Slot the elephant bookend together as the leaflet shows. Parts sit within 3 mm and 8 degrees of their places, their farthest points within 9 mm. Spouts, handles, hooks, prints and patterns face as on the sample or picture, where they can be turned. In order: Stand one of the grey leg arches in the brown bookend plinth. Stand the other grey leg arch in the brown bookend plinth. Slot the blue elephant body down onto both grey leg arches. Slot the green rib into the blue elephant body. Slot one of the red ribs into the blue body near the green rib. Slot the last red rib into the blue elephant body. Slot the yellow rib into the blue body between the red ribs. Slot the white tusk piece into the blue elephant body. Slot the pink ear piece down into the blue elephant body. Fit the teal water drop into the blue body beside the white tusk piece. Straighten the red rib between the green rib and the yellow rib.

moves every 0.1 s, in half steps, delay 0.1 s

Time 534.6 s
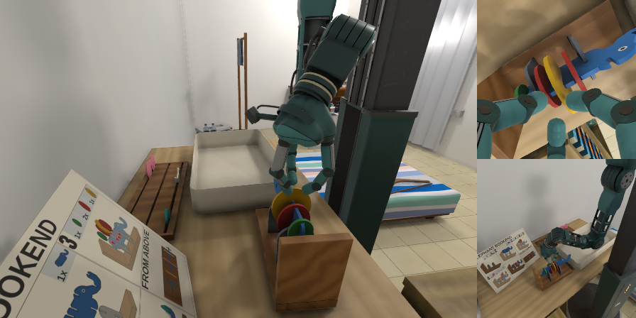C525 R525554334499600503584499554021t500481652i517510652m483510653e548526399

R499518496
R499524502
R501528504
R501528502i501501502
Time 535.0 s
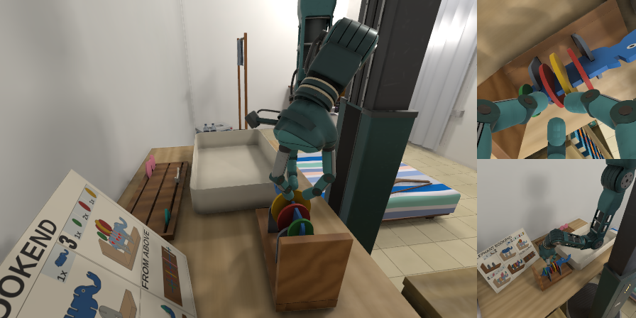C525 R525557333499600504584499554019t500482652i515508651m484509652e548526400

R498526501
R498512501i502501503
R500500500i503502503
hold
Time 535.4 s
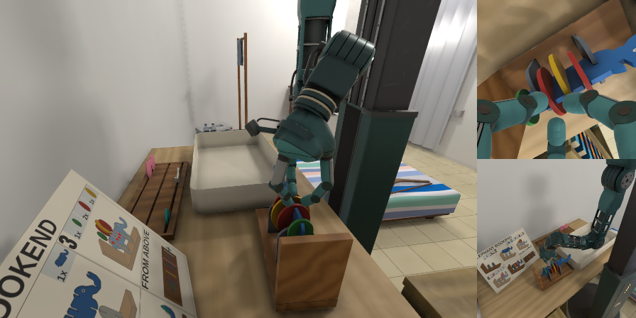C525 R525559333498600504584499554019t500482652i514508652m484509652e548526401

Ri504502502
hold
hold
R499488502i499499500m502499499
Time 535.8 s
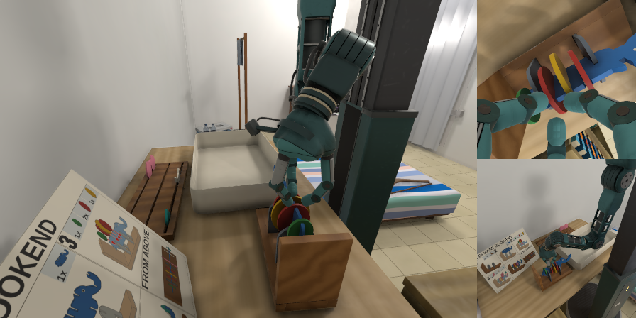C525 R525559333499600504584499554020t500482652i515509653m484509652e548526401

R497472505498504499500t500504499i494496497m506496497
R486470515488524489500t500508496i487493493m511493494
R475480528477546480500t500510495i486492492m513493493
R468494539472562475500t500498501i503502501m497502502
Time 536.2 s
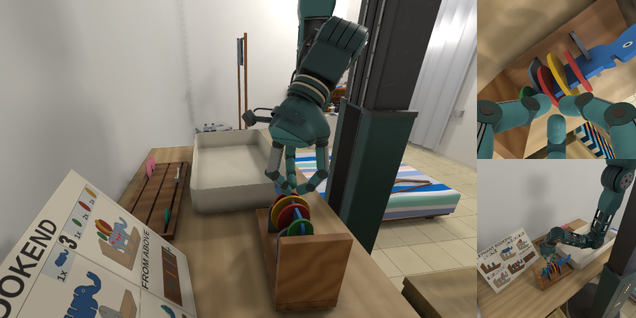C525 R522554336506600494592497539001t500489649i506503648m492504648e547527403

R465504544470572471500t500495504i509505505
R463508545470576471500t500494504i508505504m493504504
R465510542473578473500
R467510542473578475500
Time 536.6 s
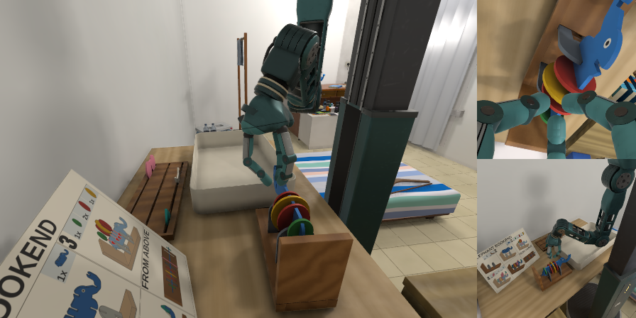C525 R515555344516593466597479488016t500483652i514508652m486508652e549528414

R467510542475578474500
R465510542475578474500
R467512542478578475500
R469512541478580477500
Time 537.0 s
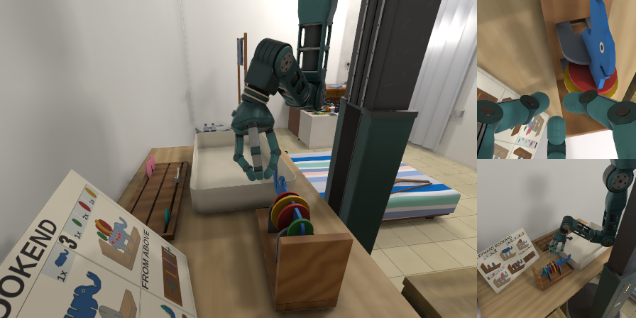C525 R508557353506582443570456444017t500483653i514508652m486508652e556527422

R469510541478580477500
R468510539478580477500
R468510539480582477500
R468510539480582477500
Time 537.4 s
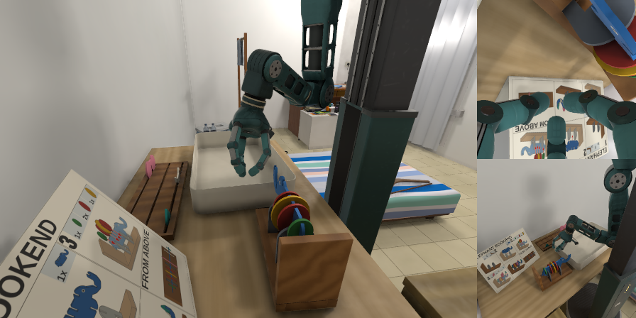C525 R499559362478572434512435425017t500483653i514508652m486508652e563526426

R468510539481582479500
R468510539482582481500
R469510537482582481500
R467508537482582481500
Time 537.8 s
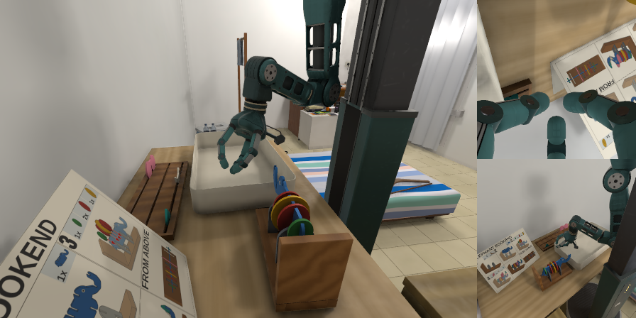C525 R492561370451569446460428443017t500483653i514508652m486508652e567525426

R467508537482582482500
R467508535482582482500
R465508536482584482500
R465508536482584482500
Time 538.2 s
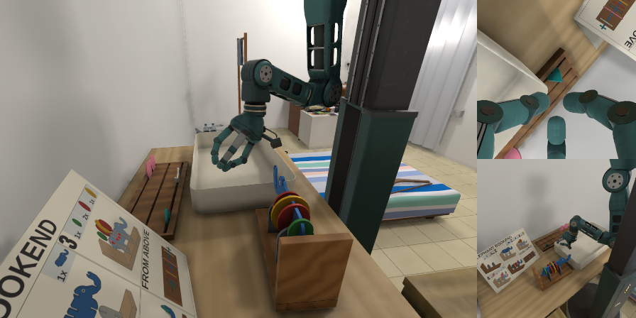C525 R485563378436570469432429482017t500483653i514508652m486508652e566526424

R465508536480584483500
R465508536480582483500
R465508536480582483500
R463508536478582484500
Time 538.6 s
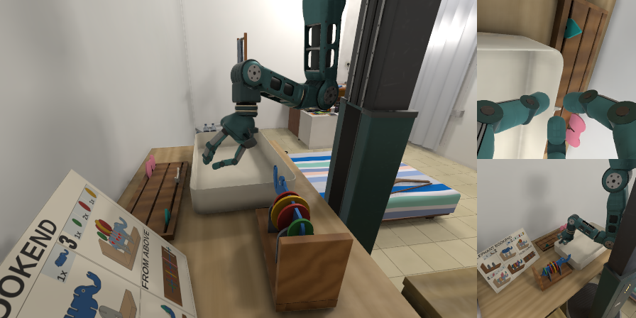C525 R478565386435576499429440536017t500483653i514508652m486508652e561527420

R463508536478582482500
R464508538478582482500
R462506539476582482500
R462508539476582482500
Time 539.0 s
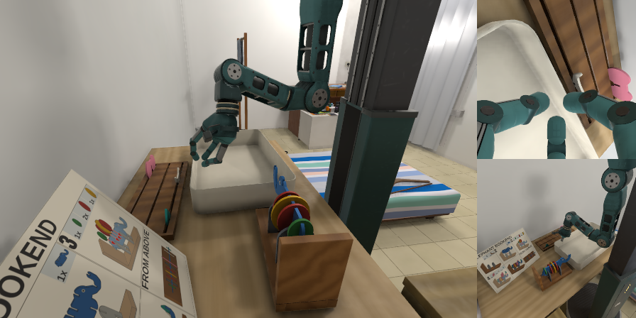C525 R470566395452586520458458581017t500483653i514508652m486508652e551528416

R462508539473580481500
R462508541473580481500
R462506541471578480500
R462506541471578480500
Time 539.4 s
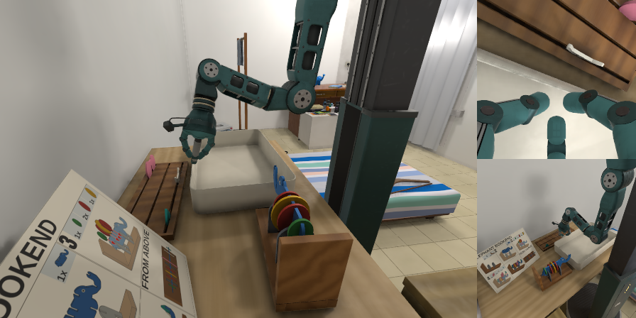C525 R462569404482596520515482597017t500483653i514508652m486508652e540527414

R462508541469578480500
R463508543466576479500
R463508543466576479500
R463508543466576477500
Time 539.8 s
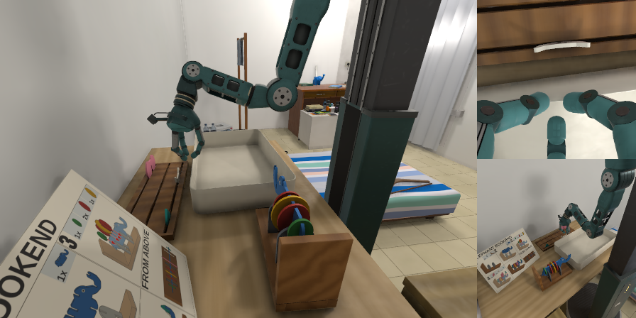C525 R455570412503600503559496581017t500483653i514508652m486508652e529525418

R463510545464574478500
R465510544463574480500
R467512543461572483500
R470524538465566488500
